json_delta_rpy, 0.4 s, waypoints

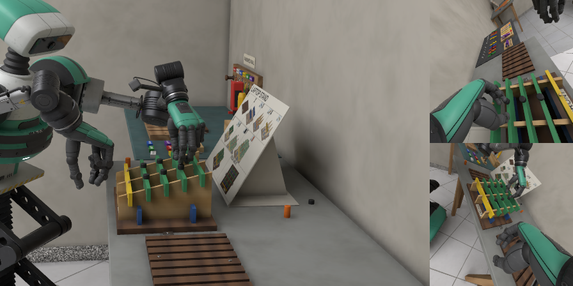R 495 -306 159, 0 0 -100, 35 94 0, 22, tips 15 28 124, 24 65 126, 6 65 125, -10 40 66, -21 39 60. L 564 8 142, -1 -1 -100, -77 64 0, 23, tips 15 -28 125, 24 -66 126, 7 -66 125, -10 -40 65, -22 -40 58. Base. Camera 1145 -1356 531, -33 92 -23, 94 35 3

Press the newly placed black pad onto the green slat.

{"right": {"position": {"x": -0.4, "y": 0.4, "z": 0.5}, "grip": 0.24, "thumb": {"thumb_x": 0.2, "thumb_y": 0.0, "thumb_z": 0.0}, "index": {"index_x": -0.6, "index_y": 0.7, "index_z": -0.4}, "middle": {"middle_x": 0.0, "middle_y": 0.1, "middle_z": 0.0}, "ring": {"ring_x": 0.0, "ring_y": 0.1, "ring_z": -0.6}, "little": {"little_x": 0.1, "little_y": 0.1, "little_z": 0.4}}, "left": {"position": {"x": 0.0, "y": 0.0, "z": -22.0}, "rotation": {"roll": 0.0, "pitch": -0.1, "yaw": 0.6}, "thumb": {"thumb_x": -0.5, "thumb_y": -0.3, "thumb_z": -0.3}, "index": {"index_x": 0.0, "index_y": -0.5, "index_z": -0.6}, "middle": {"middle_x": 0.1, "middle_y": -0.1, "middle_z": 0.0}, "ring": {"ring_x": 0.0, "ring_y": 0.0, "ring_z": 0.8}, "little": {"little_x": 1.1, "little_y": 0.1, "little_z": 1.2}}, "base": {"forward": 0.0, "left": -0.1, "turn_left": 0.0}}
